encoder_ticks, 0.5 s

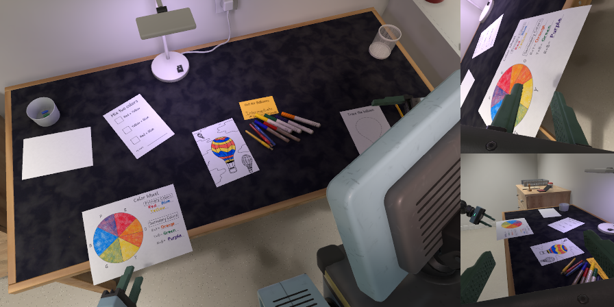R joints 74 54 -20 128 110 -46 144, 466 -128 276, 26 96 -11, 95 -24 20, 110. L joints -9 37 62 110 -73 66 -121, 344 565 44, 80 -36 -48, -57 -22 -79, 36. Torso joints 274. Camera 166 378 970, 43 -16 -89, -31 -95 2
2885,2658,1820,3505,3303,1526,3686,110,1949,2473,2755,3297,1214,2802,675,36,274

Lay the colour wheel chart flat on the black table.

2884,2658,1820,3505,3304,1526,3685,110,1988,2443,2715,3254,1210,2820,455,36,274
